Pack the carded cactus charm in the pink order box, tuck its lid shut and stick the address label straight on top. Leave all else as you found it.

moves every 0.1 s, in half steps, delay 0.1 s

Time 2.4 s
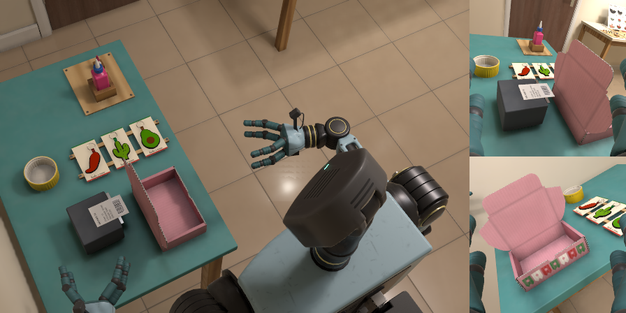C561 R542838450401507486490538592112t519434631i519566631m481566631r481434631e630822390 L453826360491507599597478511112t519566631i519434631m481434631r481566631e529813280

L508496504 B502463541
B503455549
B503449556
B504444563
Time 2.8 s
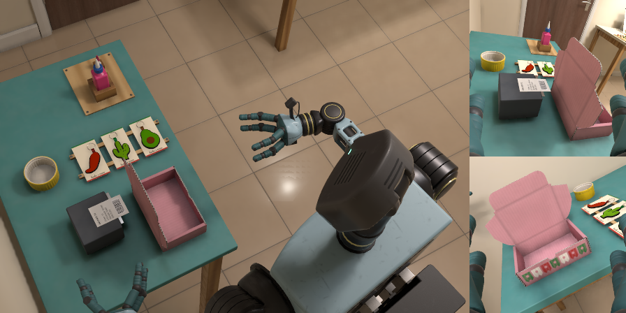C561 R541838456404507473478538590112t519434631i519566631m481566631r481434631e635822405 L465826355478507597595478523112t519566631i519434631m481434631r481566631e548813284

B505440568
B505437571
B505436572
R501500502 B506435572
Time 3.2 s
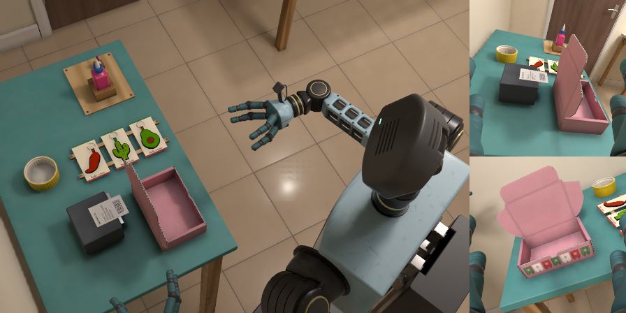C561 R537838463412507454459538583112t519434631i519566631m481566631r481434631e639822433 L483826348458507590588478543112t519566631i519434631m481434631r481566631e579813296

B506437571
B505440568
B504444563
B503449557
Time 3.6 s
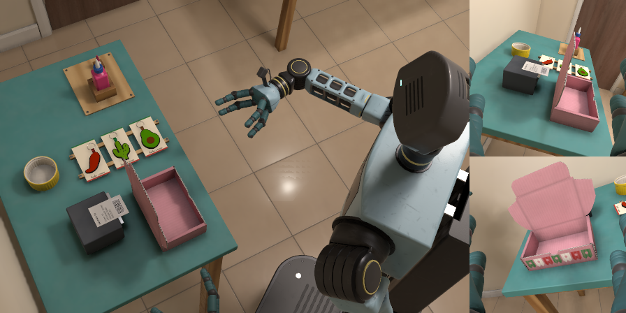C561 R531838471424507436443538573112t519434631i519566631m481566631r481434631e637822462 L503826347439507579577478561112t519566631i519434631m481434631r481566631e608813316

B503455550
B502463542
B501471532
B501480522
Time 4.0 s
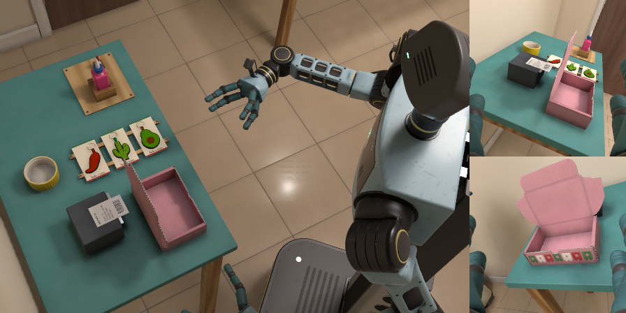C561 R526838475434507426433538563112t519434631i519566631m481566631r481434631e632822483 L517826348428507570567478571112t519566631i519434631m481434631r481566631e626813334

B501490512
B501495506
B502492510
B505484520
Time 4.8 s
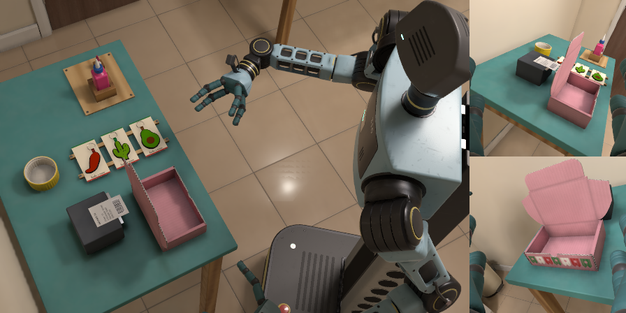C561 R517837476445507417424538553112t519434631i519566631m481566631r481434631e621822500 L526826350419507559556478580112t519566631i519434631m481434631r481566631e636813351

B520449567
B521445572
B523443575
B524441577
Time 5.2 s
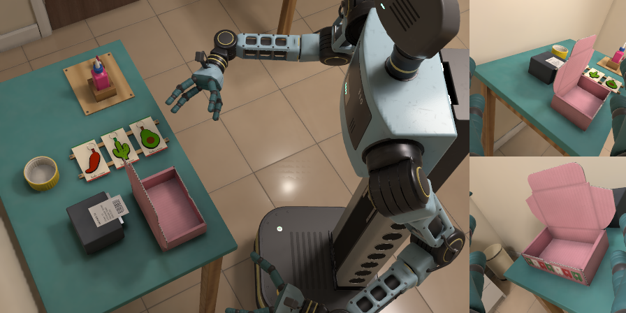C561 R501837476464507407415538536112t519434631i519566631m481566631r481434631e600822520 L536826354409507541538478590112t519566631i519434631m481434631r481566631e643813377

B524441577
B523442576
B522444573
B521447568
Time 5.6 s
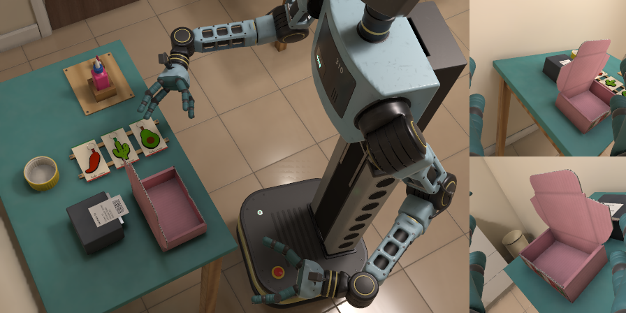C561 R484838473486507401409538515112t519434631i519566631m481566631r481434631e569822538 L546826362402507518516478596112t519566631i519434631m481434631r481566631e645813410

B519452562
B516458555
B513465546
B510472536
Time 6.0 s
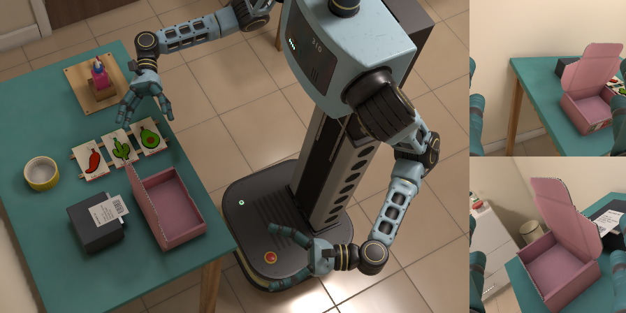C561 R471838467505507400408538498112t519434631i519566631m481566631r481434631e542822548 L552826370400507500498478598112t519566631i519434631m481434631r481566631e641813436

B507480526
B504488515
hold
hold
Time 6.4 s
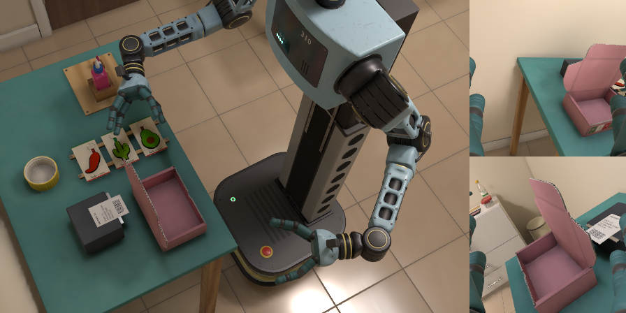C561 R467838464511507401408538492112t519434631i519566631m481566631r481434631e530822550 L554826373401507493492478597112t519566631i519434631m481434631r481566631e638813447

hold
hold
hold
hold
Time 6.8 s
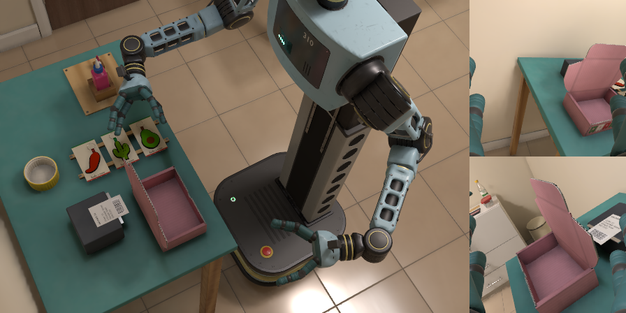C561 R467838464511507401408538492112t519434631i519566631m481566631r481434631e530822550 L555826373400507493492478597112t519566631i519434631m481434631r481566631e638813447

hold
hold
R503488508515504507500t500503500i500497500m500497500r500503500 L477498509495508489500t500497500i500504500m500504500r500496500
R503478515528510512500t500512500i500488500m500488500r500512500 L450496516489516478500t500488500i500512500m500512500r500488500
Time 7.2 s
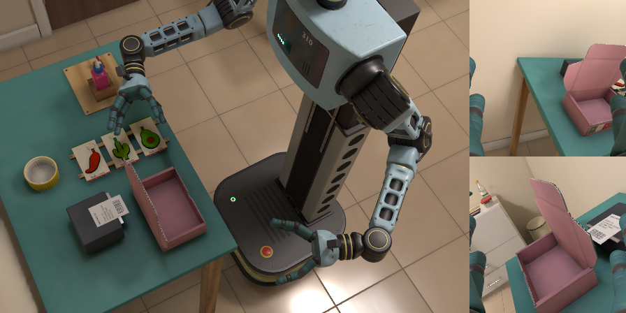C561 R467838464511508401408538493112t519434631i519566631m481566631r481434631e530822550 L555826373400507493492478597112t519566631i519434631m481434631r481566631e638813447

R504470519537514518500 L432494521485522469500t500488500i500512500m500512500r500488500
R503468522540514518500t500511500i500489500m500489500r500511500 L429492524486522466500t500489500i500511500m500511500r500489500
R505466521540514518500t500510499i500490499m500490499r500510499 L429492524485522464500t500489500i500511500m500511500r500489500
R504468519540512518500t500503501i500496501m500496501r500504501 L426492523486524466500t500489500i500511500m500511500r500489500
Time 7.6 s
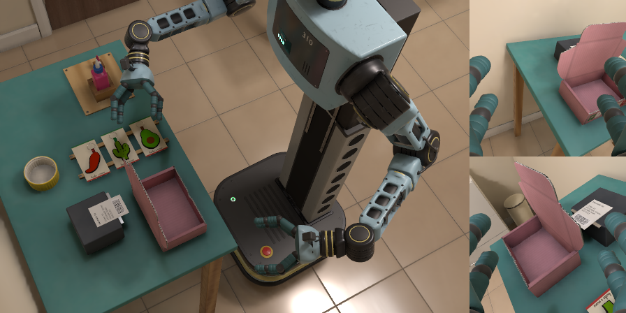C561 R467833467502530405404529507089t519448631i519553632m481553632r481447632e531819559 L543826377403525504501487599089t519552631i519447631m481447631r481553631e641813438

R503474518537510518500t500512500i500481500m500481500r500519500 L426494523486524466500t500489500i500511500m500511500r500489500
R499482516537506518500t500503500i500496500m500496500r500504500 L427494522484524467500t500489500i500511500m500511500r500489500
R496490515534502517500t500513499i500481499m500481499r500519499 L430498518485524469500t500489500i500511500m500511500r500489500
R492500513532498517500t500497499i500505499m500505499r500495499 L433500516486526473500t500489500i500511500m500511500r500489500
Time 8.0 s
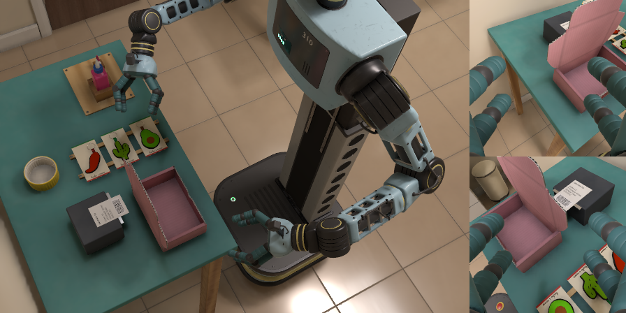C561 R467830471492551414403515518068t519457631i519541632m481541632r481459632e529815567 L530825381412544515514494599061t519538631i519460631m481460631r481540631e640813421

R489510513528492515500i500506499m500506499r500494499 L435504512487528475500t500490500i500512500m500512500r500488500
R487520509526486513500t500494500 L438508510489530478500t500495500i500512500m500512500r500488500
R483532507523480511500 L442510505489532481500t500494500i500506500m500506500r500494500
R481542504521476509500 L445514502491534484500t500498499
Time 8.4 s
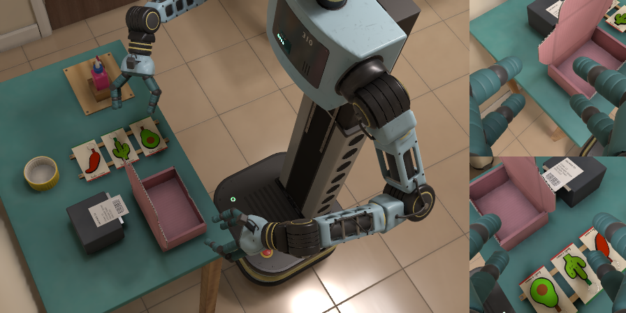C561 R465832473491564424401503514074t519455631i519545631m481545631r481456631e523812569 L519827383422558525530498595038t519527631i519473632m481473632r481527632e630813403

R477552502517470507500 L450518499492536489500t500492498i500509497m500509497r500491497
R476560500516464506500 L452522495493538490500t500499499i500502499m500502499r500498499
R472570498512460504500 L454524491495540493500t500495499i500509498m500509498r500491498
R469576495511458502500 L457528489498540497500t500501501i500498501m500498501r500502501
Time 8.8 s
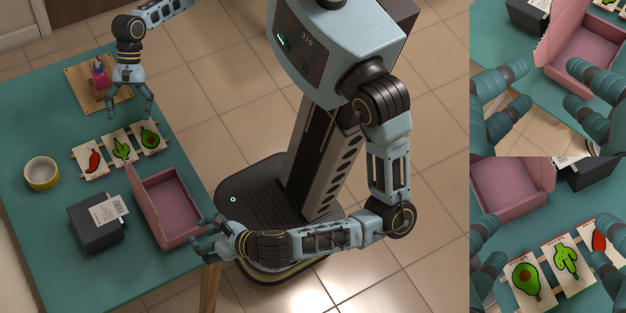C561 R461842473502572431400498496075t519455631i519546631m481545631r481455631e515810566 L510831383434565538550500587028t519522630i519478630m481478630r481522630e617811391

R467582494511456502500 L461530486500542500500i500498501m500498501r500502501
R467582494511454502500 L462532485500542500500
R468582493511454502500 L461534483500544503500
R471576494511456502500 L461534483500544503500
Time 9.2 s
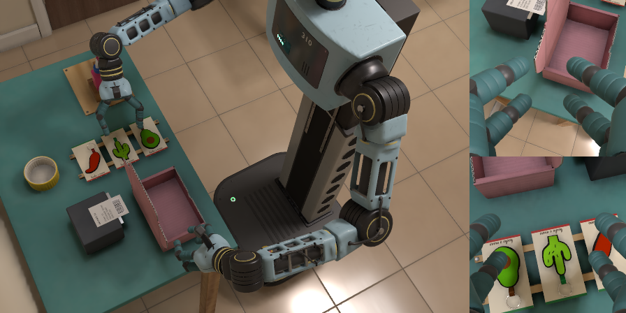C561 R455857472520576438405499469075t519455631i519546631m481546631r481455631e505810555 L503837381447565554570499571029t519523631i519478631m481478631r481522631e602809386

R480552497510470503500 L461534483500544503500
L464532487500540500500
L477520492500528500500
hold
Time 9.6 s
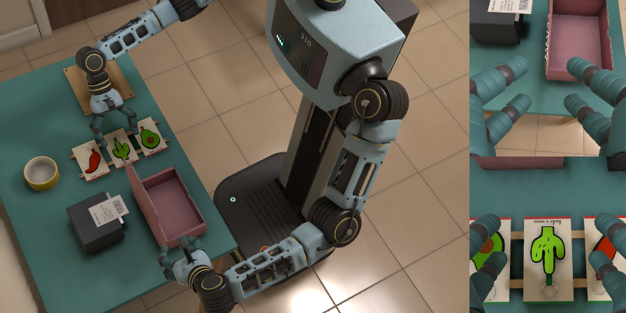C561 R452866471529579446412500453075t519455631i519546631m481546631r481455631e498808544 L496843378461564567586499550029t519523631i519477631m481477631r481523631e584803384

hold
hold
hold
hold
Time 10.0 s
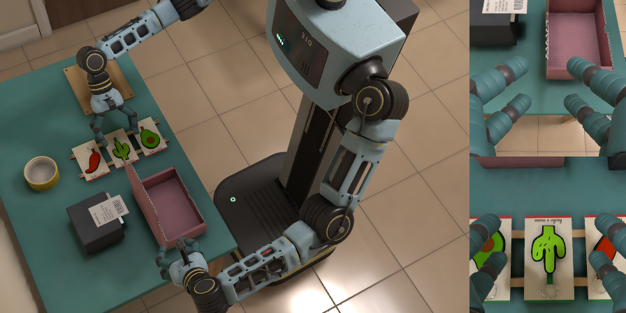C561 R452865471529579446412500453075t519455631i519546631m481546631r481455631e498808544 L495843378464564568588500547029t519523631i519477631m481477631r481523631e579801383

R502528499503500500500 L489520523t500498499i500504499m500504499r500496499
R503556498505500504500 L478538545t500492498i500512497m500512497r500488497
R503574498506500505500 L471552560t500497499i500505499m500505499r500495499
R502574499506500505500 L471554560t500492498i500512496m500512496r500488496
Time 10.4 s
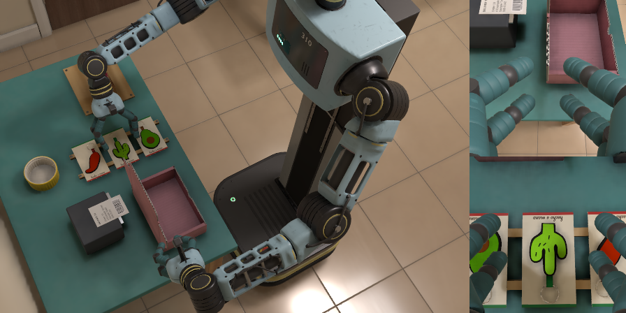C561 R452872471528580447412500453075t519455631i519546631m481546631r481454631e498809542 L493847382464564568588499547019t519518630i519483630m481483630r481517630e577802385

R503564500 L475550555t500502502i500496502m500496502r500504502
R504552502 L478542548t500503502
R504536502 L482536540
R503522500 L485528535t500502500i500496501m500496501r500504501
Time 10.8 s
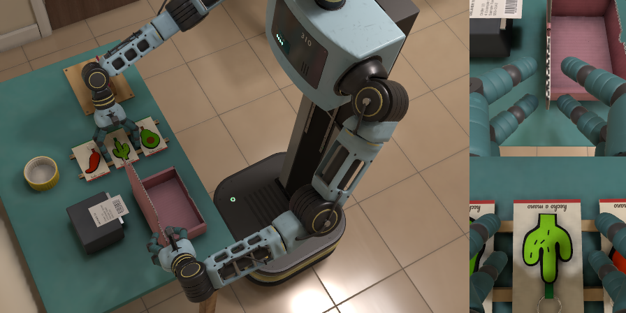C561 R452883470527582449412500453075t519455631i519546631m481546631r481454631e498809536 L488856391464564568588499547020t519519631i519483631m481483631r481517631e574804390

R503510500 L492518523
hold
hold
hold
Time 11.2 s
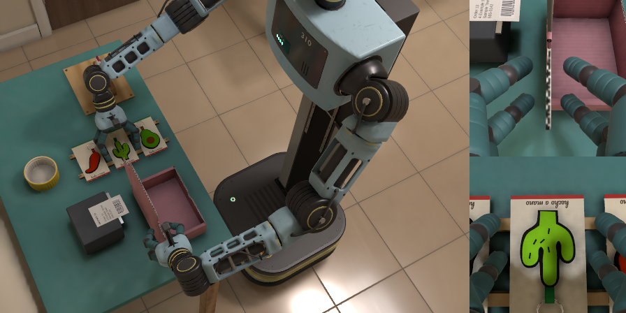C561 R452885470527582449412500453075t519455631i519546631m481546631r481454631e498809534 L486859395464564568588500547024t519520631i519480631m481480631r481520631e572805392

hold
hold
L504498502
R504498502 L506496501
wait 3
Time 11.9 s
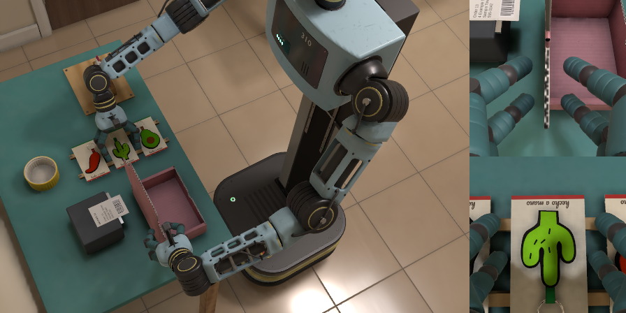C561 R452885470527582449412500453075t519455631i519546631m481546631r481454631e498810535 L486859395464564568588500547024t519520631i519480631m481480631r481520631e572805392

Rt500505500i500494500m500494500r500506500 Lt500495500i500506500m500506500r500494500
hold
Rt500505500 Lt500495500
Rt500505500i500495500m500499500r500501500 Lt500495500i500506500m500506500r500494500
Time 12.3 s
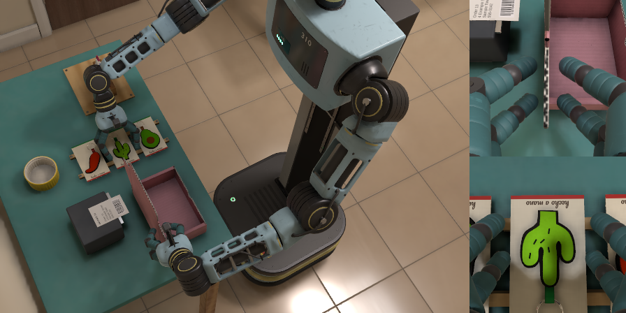C561 R452885471527582449412500453066t519459631i519541631m481542631r481458631e499810535 L486859395464564568588500547015t519516631i519484631m481484631r481516631e572805392

Rt500505500i500495500 Lt500495500i500506500m500506500r500494500
Rt500505500i500495500 Lt500495500i500506500m500506500r500494500
Rt500505500i500495500 Lt500495500i500506500m500506500r500494500
Rt500505500i500495500 Lt500495500i500506500m500506500r500494500
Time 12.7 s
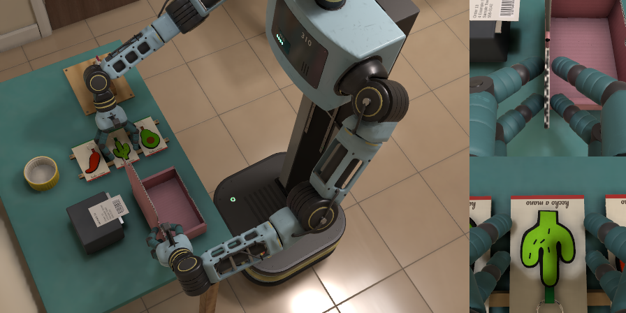C561 R452885471527582449412500453056t519464631i519536631m481542631r481458631e499810535 L486859395464564568588500547003t519510631i519491631m481491631r481509631e572805392

Rt500505500i500495500 Lt500495500i500501500m500501500r500499500
Rt500505500i500495500 Lt500498499i500504498m500504498r500495498
Rt500505500i500495500 L502500503i500505497m500505497
Rt500505500i500495500
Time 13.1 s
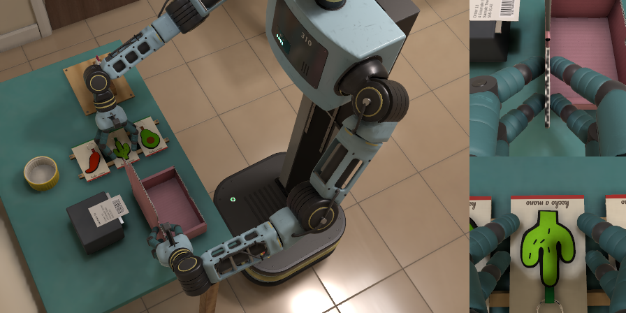C561 R452885471527582449412500453044t519471631i519531631m481542631r481458631e499810535 L486859395464564568588500547000t519508631i519492632m481492632r481508632e572805392

Rt500505500i500495500 Li500504498m500504498r500496498
Rt500505500i500495500
Rt500505500i500495500
Rt500505500i500495500
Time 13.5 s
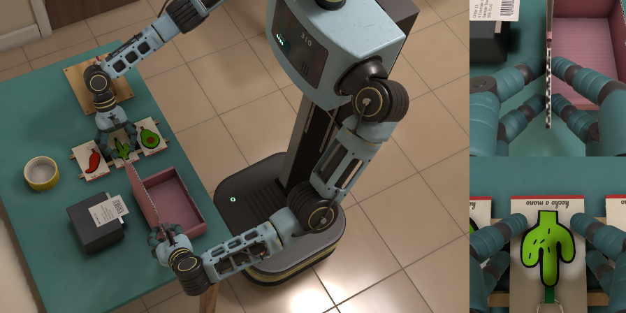C561 R452885471527582449412500453032t519477631i519525631m481542631r481458631e498810535 L486859395464564568588500547000t519508631i519492631m481492631r481508631e572806392

Rt500505500i500495500
Rt500505500i500495500
Rt500505500i500495500
Rt500505500i500495500
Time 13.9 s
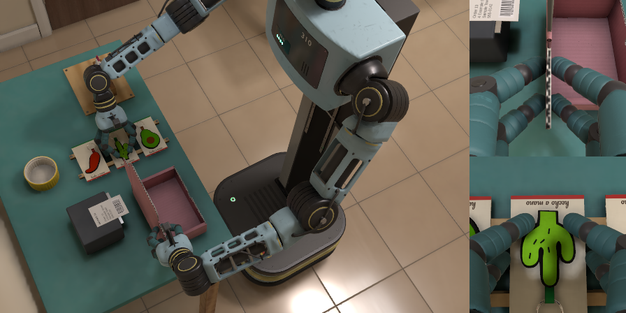C561 R452885471527582449412500453020t519483631i519519631m481542631r481458631e498810535 L486859395464564568588500547000t519508631i519492631m481492631r481508631e572806392

Rt500505500i500495500
Rt500505500i500495500
Rt500505500i500495500
Rt500505500i500495500
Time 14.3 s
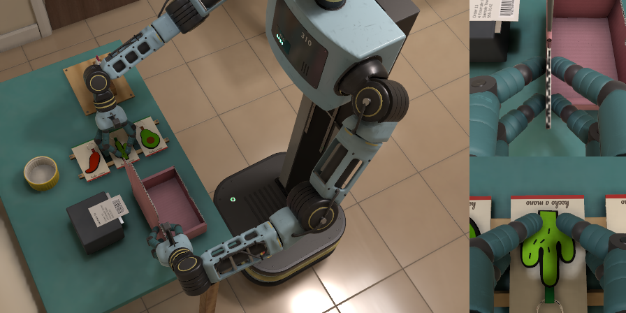C561 R452885471527582449412500453009t519489631i519514631m481542631r481458631e499810535 L486859395464564568588500547000t519508631i519492631m481492631r481508631e572806392

Rt500505500i500495500
Rt500504500i500495500
Rt500503500i500495500
Ri500495500
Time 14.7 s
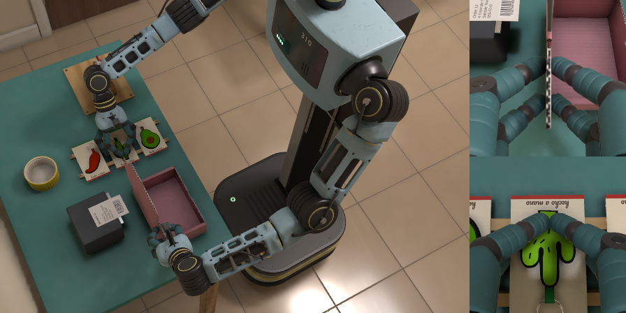C561 R452885471527582449412500453000t519494631i519509631m481542631r481458631e499810535 L486859395464564568588500547000t519508631i519492631m481492631r481508631e572806392

Rt500503498i500497498m500496500r500504500
Rt500503498
Rt500504498i500497498m500495500r500505500
Rt500503499m500495500r500505500
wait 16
Rt500502499
hold
hold
hold
hold
hold
R503482500
R503464500
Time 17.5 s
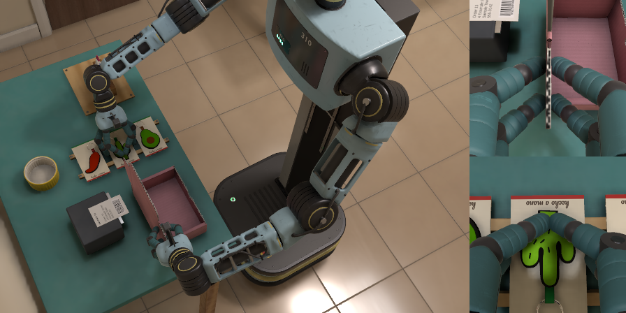C561 R452885471527582449412500453000t519495631i519508631m481542631r481458631e499810535 L486859395464564568588500547000t519508631i519492631m481492631r481508631e572806392

R503438500503500500500
R509420499
R531420488504498502500i500497499
R554430476504498502500
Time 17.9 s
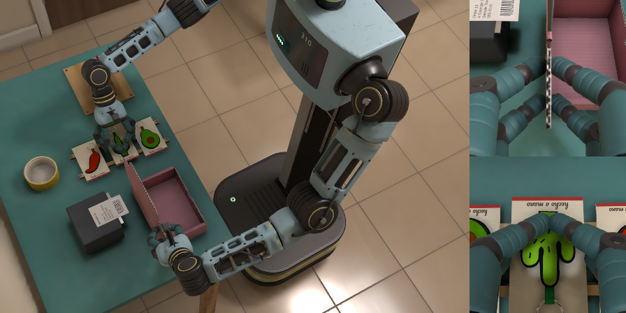C561 R453876470526583450412500453000t519495631i519508631m481541631r481459631e499810540 L486859395464564568588500547000t519508631i519492631m481492631r481508631e572806392

R578448464506500501500
R588462455506500501500
R591472445506500501500
R586480434504498502500
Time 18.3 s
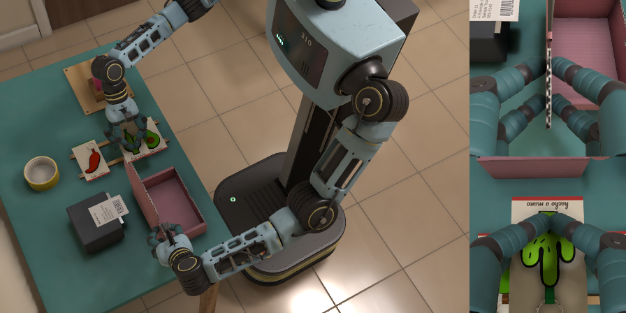C561 R464866465525585453412500453000t519495631i519508631m481541631r481459631e503811546 L486859395464564568588500547000t519508631i519492631m481492631r481508631e572805392

R578488423505498504500
R566492414505500504500
R559496407507500503500
R555500402507500503500
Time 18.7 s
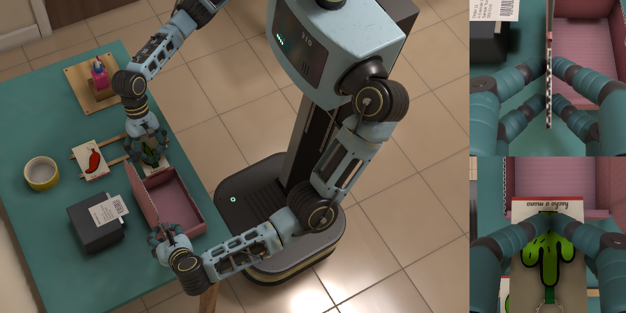C561 R477864452523587457412500453000t519495631i519508631m481541631r481459631e505814541 L486859395464564568588500547000t519508631i519492631m481492631r481508631e572805392

R553502399505500504500
R553500399505500504500
R554500400506500505500
R550500405506500505500
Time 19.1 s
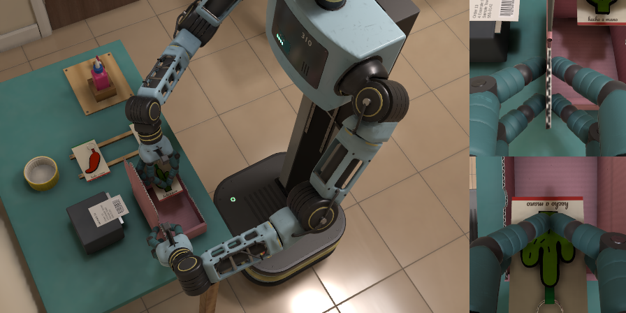C561 R486864435522589460412500453000t519495631i519508631m481541631r481459631e506815526 L486859395464564568588500547000t519508631i519492631m481492631r481508631e572806392

R537500435
R518498467
hold
R501498502
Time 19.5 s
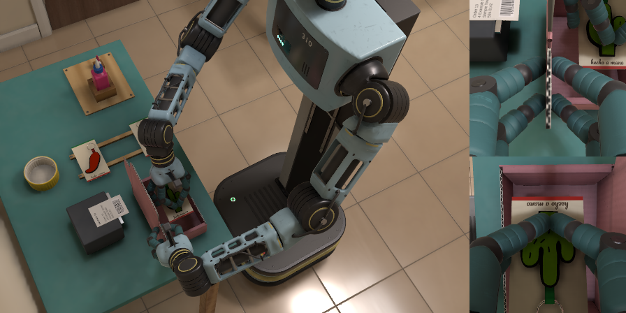C561 R493865422520591463412500452000t519495631i519508631m481541631r481459631e508813514 L486859394464564568588500547000t519508631i519492631m481492631r481508631e572806392

hold
hold
hold
hold
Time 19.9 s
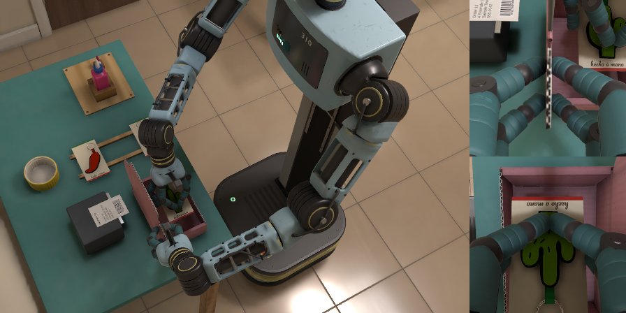C561 R493865422520591463412500453000t519495631i519508631m481541631r481459631e508814514 L486859395464564568588500547000t519508631i519492631m481492631r481508631e572806392

hold
hold
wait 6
R498524501503500500500
R497550500504498502500
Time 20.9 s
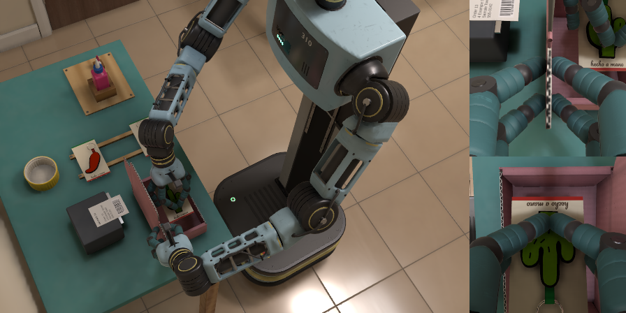C561 R493865422520591463412500453000t519495631i519508631m481541631r481459631e508814514 L486859395464564568588500547000t519508631i519492631m481492631r481508631e572806392

R496564498504498502500
R497562500504498502500
R497554500
R497546500
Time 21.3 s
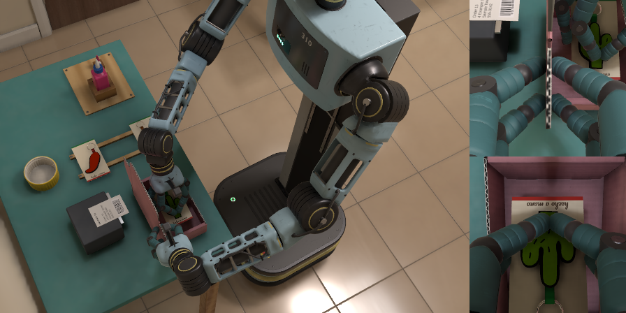C561 R492874421520592465412501452000t519495631i519508631m481541631r481459631e509813511 L486859395464564568588500547000t519508631i519492631m481492631r481508631e572806392

R496540501
R496534501
R498522501
R500510500
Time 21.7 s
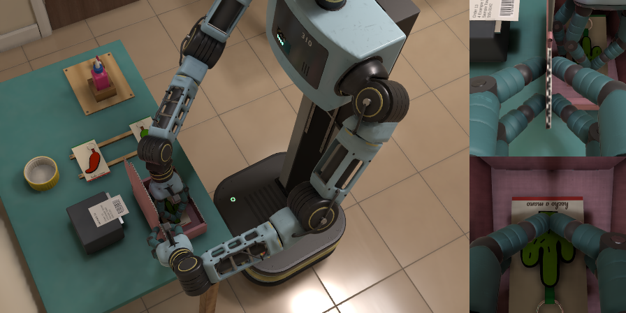C561 R491882421520592466413501451000t519495631i519508631m481541631r481459631e510812508 L486859395464564568588500547000t519508631i519492631m481492631r481508631e572806392

R501502502
hold
hold
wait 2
R500500503
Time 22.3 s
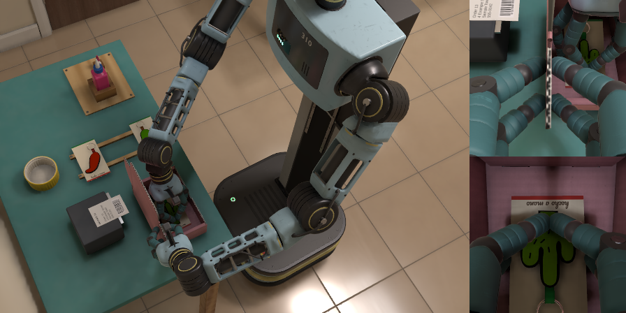C561 R491884421519592466413500452000t519495631i519508631m481541631r481459631e511812507 L486859395464564568588500547000t519508631i519492631m481492631r481508631e572806392

hold
R500498503
hold
hold
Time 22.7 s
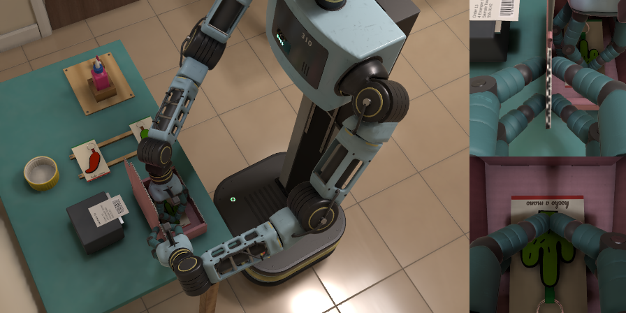C561 R491884421519592466413500452000t519495631i519508631m481541631r481459631e511812507 L486859395464564568588500547000t519508631i519492631m481492631r481508631e572806392

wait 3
Lt500496498i500505498m500506498r500493497
Rt500493501i500505500m500497500r500503500 Lt500489494i500516492m500517492r500482490
Rt500475502i500522501m500501500r500499500 Lt500481489i500528482m500529482r500471481
Rt500466501i500534500m500503500r500497500 Lt500477485i500535474m500536474r500465473
Rt500472499i500531499m500503500r500497500 Lm500535474
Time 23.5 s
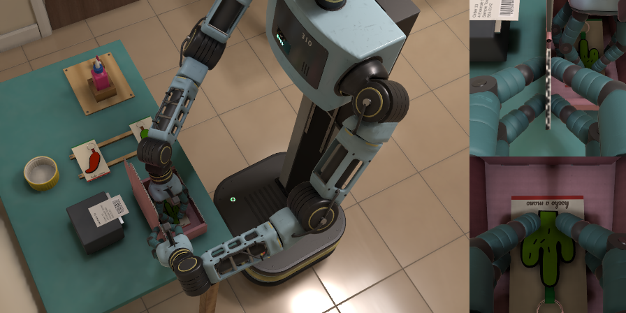C561 R491884421519592466413500452023t519480633i519520632m481542631r481458631e511812507 L486859395464564568588500547000t519506630i519493631m481493631r481506630e572806392

Rt500481498m500503500r500497500 Lt500478486i500534475
Ri500509499m500503500r500497500
Rm500503500r500497500
Rr500497500
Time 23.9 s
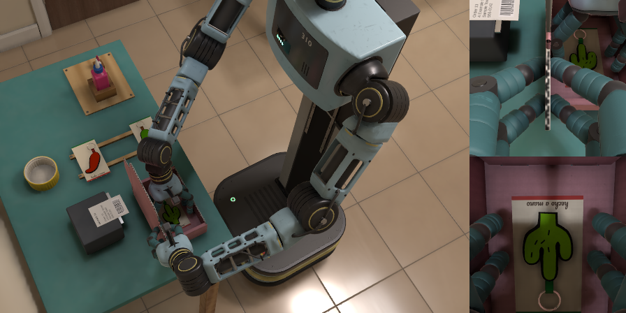C561 R491884421519592466413500452072t519456631i519544631m481544631r481456631e511812507 L486859395464564568588500547000t519506629i519494630m481494631r481506630e573806392

Rr500497500
R502496503m500502500
R502484503
R503468505
R507442507497500500500
R511418509494500499500t500505500i500495500m500497500r500504500
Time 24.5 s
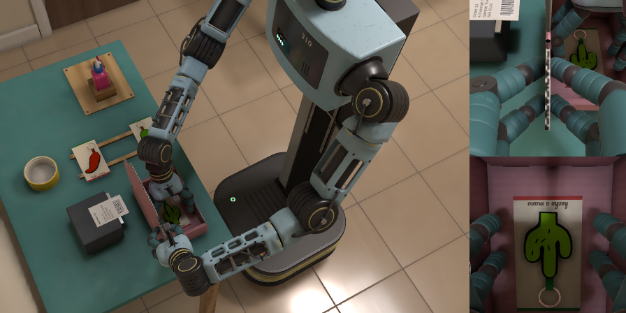C561 R491881421519592466412500452074t519455631i519545631m481546631r481454631e510812508 L486859395464564568588500547000t519506629i519494630m481494631r481506630e573806392

R513396511491500494500t500512500i500488500m500489500r500511500e483504542
R508382511487500492500t500512500i500488500m500489500r500512500
R504374509483500490500t500505500i500495500m500489500r500511500
R501372509482500488500t500504500i500495500m500495500r500505500
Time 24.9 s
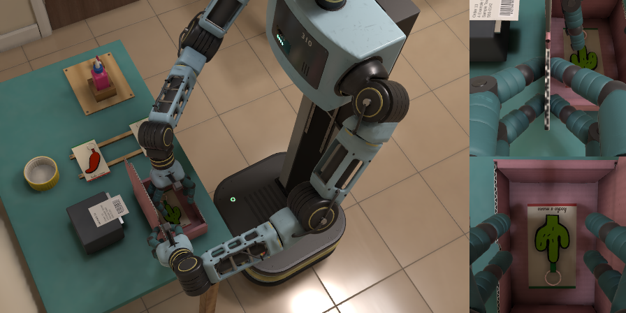C561 R493865422521590461412499452055t519465631i519536631m481539631r481461631e508814515 L486859395464564568588500547000t519506629i519494630m481494631r481506630e572806392

R500370507481498487500m500495500r500505500
R499372506481498487500t500505499i500493499m500494499r500506499
R492380499482500488500t500501500i500499500m500497500r500502500
R483392490483504490500m500499500
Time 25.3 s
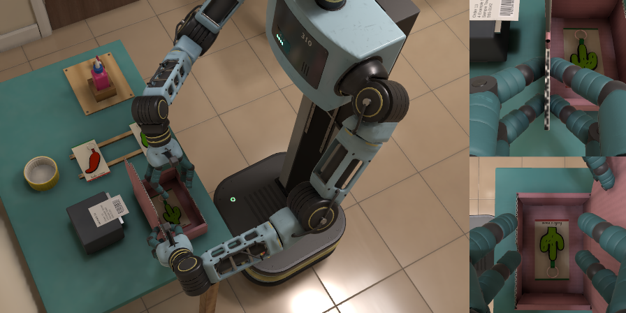C561 R493843423526583451412500452046t519469631i519531631m481532631r481468631e505813520 L486859395464564568588500547000t519506629i519494630m481494631r481506630e572806392

R469412473483510490500
R455434458484514492500i500501500
R438458441487520495500
R426478427488524496500 Lt500479487m500535473
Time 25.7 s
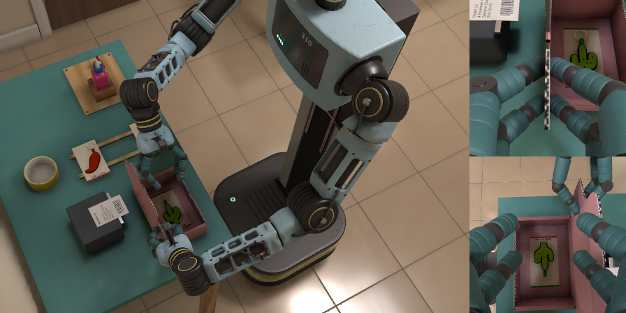C561 R488827419528577442410500456046t519469631i519531631m481531631r481469631e502810516 L486859395464564568588500547000t519506629i519494630m481494631r481506630e572806392

R417490417488526496500
R417496417489526498500
R440496440492520499500
hold
